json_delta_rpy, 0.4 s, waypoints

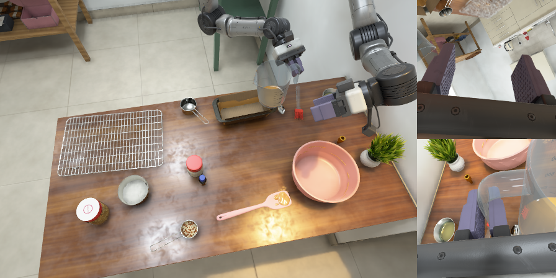R 383 178 227, 79 52 -33, 49 -86 -18, 10. L 623 193 346, 10 -80 -59, 76 -33 57, 70. Base. Camera 1028 -41 896, -45 -7 -89, -14 99 -1

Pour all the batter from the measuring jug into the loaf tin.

{"right": {"position": {"x": 105.1, "y": -32.2, "z": -32.6}, "rotation": {"roll": -8.5, "pitch": -4.8, "yaw": -1.8}, "grip": 0.00}, "left": {"position": {"x": 0.0, "y": 0.6, "z": 0.4}, "rotation": {"roll": 0.0, "pitch": -0.5, "yaw": 0.2}}, "base": {"forward": -0.2, "left": -0.1, "turn_left": 0.0}}
